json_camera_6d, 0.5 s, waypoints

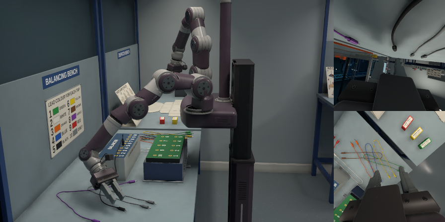R 32 -175 2214, -17 90 39, 66 -19 72, 50. L -189 330 1354, 58 67 -46, 72 -17 67, 29. Base. Camera 696, -2 -97 -24
{"right": {"position": [0.032, -0.175, 2.214], "rotation": [-0.727, -0.387, 0.567, 0.664, -0.188, 0.724], "gripper": 0.050}, "left": {"position": [-0.189, 0.330, 1.354], "rotation": [-0.372, 0.719, 0.587, 0.723, -0.171, 0.669], "gripper": 0.029}, "base": [0.000, 0.000, 0.000]}

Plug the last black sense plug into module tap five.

{"right": {"position": [0.032, -0.175, 2.214], "rotation": [-0.727, -0.387, 0.567, 0.664, -0.188, 0.724], "gripper": 0.050}, "left": {"position": [-0.181, 0.364, 1.365], "rotation": [-0.383, 0.721, 0.578, 0.707, -0.173, 0.685], "gripper": 0.026}, "base": [0.000, 0.000, 0.000]}
